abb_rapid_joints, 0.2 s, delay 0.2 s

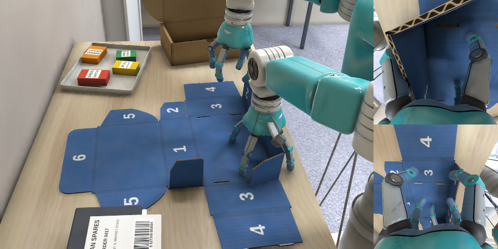R joints 80 66 -54 121 96 -99 -55, 405 -227 102, 6 0 -100, -63 78 -4, 79, tips 0 -49 124, 41 0 123, 0 43 123, -39 0 123. L joints 105 24 -88 93 -78 75 127, 397 -21 14, -3 -1 -100, 78 63 -3, 126, tips 0 73 122, 71 0 123, 0 -71 123, -71 0 123. Torso joints 308. Base. Camera 698 552 573, -18 -77 -61, -97 23 0
T_ROB_R: MoveAbsJ [80.0,65.5,-53.8,121.4,96.0,-98.8,-55.3], vmax, fine, tool0;
T_ROB_R: g_MoveTo 79.1;
T_ROB_R: Set_thumb [0.0,-49.4,123.6];
T_ROB_R: Set_index [41.0,0.0,123.4];
T_ROB_R: Set_middle [0.0,43.1,123.5];
T_ROB_R: Set_ring [-39.4,0.0,123.3];
T_ROB_L: MoveAbsJ [104.6,23.8,-88.4,93.2,-77.8,74.8,126.6], vmax, fine, tool0;
T_ROB_L: g_MoveTo 126.1;
T_ROB_L: Set_thumb [0.0,72.8,122.3];
T_ROB_L: Set_index [70.5,0.0,123.0];
T_ROB_L: Set_middle [0.0,-71.0,123.0];
T_ROB_L: Set_ring [-71.0,0.0,123.2];
Set_torso [307.9];
Set_base [0.0,0.0,0.0];

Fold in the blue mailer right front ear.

T_ROB_R: MoveAbsJ [74.1,76.6,-50.0,137.5,98.8,-95.4,-50.6], vmax, fine, tool0;
T_ROB_R: g_MoveTo 64.6;
T_ROB_R: Set_thumb [0.0,-42.3,123.1];
T_ROB_R: Set_index [32.0,0.0,122.4];
T_ROB_R: Set_middle [0.0,31.8,122.5];
T_ROB_R: Set_ring [-31.1,0.0,122.3];
T_ROB_L: MoveAbsJ [102.1,23.0,-88.5,90.1,-75.9,74.9,122.5], vmax, fine, tool0;
T_ROB_L: g_MoveTo 115.6;
T_ROB_L: Set_thumb [0.0,61.3,126.3];
T_ROB_L: Set_index [71.0,0.0,123.1];
T_ROB_L: Set_middle [0.0,-70.2,122.5];
T_ROB_L: Set_ring [-71.8,0.0,123.2];
Set_torso [307.0];
